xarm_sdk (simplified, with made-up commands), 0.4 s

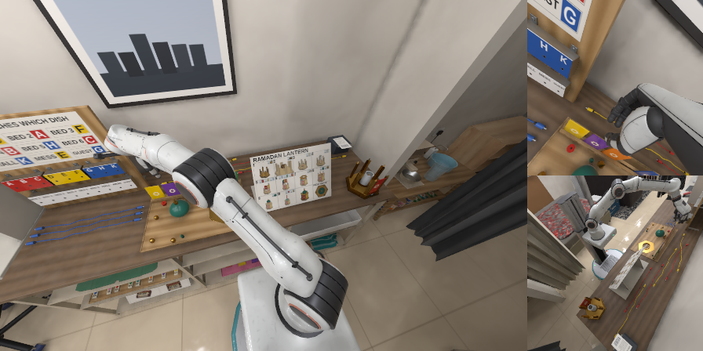R 708 476 981, -6 -1 -100, 100 -1 -6, 22, tips 21 45 177, 33 88 178, 9 88 178, -14 57 94, -31 56 85. Base. Head -15 48. Camera 19 138 1596, 65 -17 -74, -26 -97 0
arm.set_servo_cartesian([707.8, 475.8, 980.6, -176.4, 0.4, 89.5])
arm.set_gripper_position(137)
arm.move_thumb(21.1, 44.8, 176.9)
arm.move_index(33.4, 88.2, 178.3)
arm.move_middle(9.1, 88.0, 177.8)
arm.move_ring(-14.1, 56.9, 93.6)
arm.move_little(-30.5, 55.6, 84.8)
base.move(0.0, 0.0, 0.0)
head.move(-14.9, 47.9)

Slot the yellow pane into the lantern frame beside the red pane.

arm.set_servo_cartesian([698.0, 544.8, 939.3, -176.5, -0.1, 89.5])
arm.move_thumb(21.2, 44.7, 176.9)
arm.move_ring(-14.2, 56.1, 92.7)
arm.move_little(-30.3, 55.6, 84.9)
